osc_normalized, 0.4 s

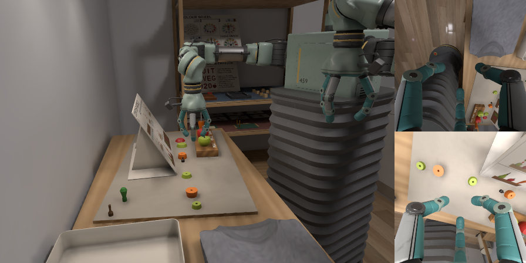R 498 -172 1000, 0 0 -100, -55 -84 0, 49, tips 0 -33 147, 28 16 147, -28 16 147. L 347 261 1141, 0 0 -100, 98 17 0, 66, tips 0 41 146, 36 -21 146, -35 -20 146. Base. Camera 948 644 1306, -47 -83 -30, -87 50 -3

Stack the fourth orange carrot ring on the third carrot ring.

[0.257, 0.323, -0.355, -0.005, 0.002, -0.054, 0.30, 0.000, 0.000, 0.000, 0.000, 0.000, 0.000, 0.000, 0.000, 0.000, 0.000, 0.005, -0.001, 0.000, 0.000, 0.000, 0.07, 0.000, 0.000, 0.000, 0.000, 0.000, 0.000, 0.000, 0.000, 0.000, 0.000, 0.000, 0.000]
